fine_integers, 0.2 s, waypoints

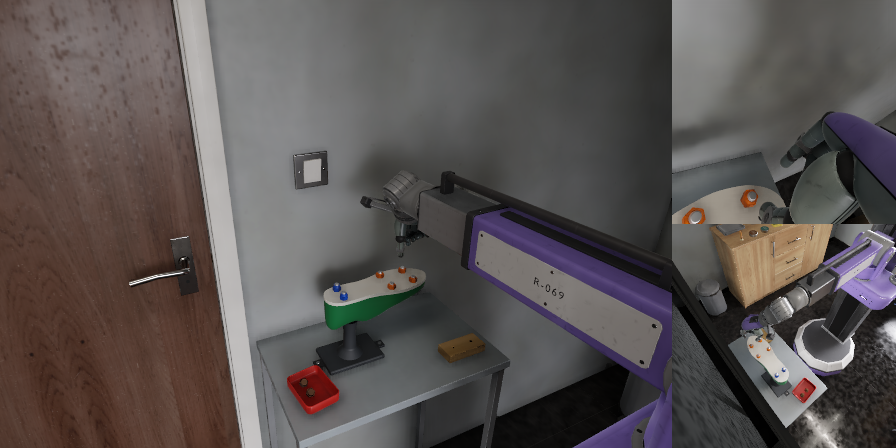R 741 -70 266, 10 -1 -99, 60 -80 7, 20, tips 15 20 122, 15 76 123, 6 35 86, -8 31 78, -18 32 70. Base. Camera -52 488 755, 83 -39 -41, -43 -90 -2
74063,-7022,26592,29382,9888,1493,2043,1493,2028,12175,1540,7650,12277,613,3491,8563,-849,3144,7821,-1781,3178,6991,0,0,0

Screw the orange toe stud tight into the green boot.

72782,-6943,29462,28554,9611,3931,3404,1493,1028,12175,1540,8650,12277,585,3510,8620,-829,3085,7786,-1766,3182,7028,13,-8,-3
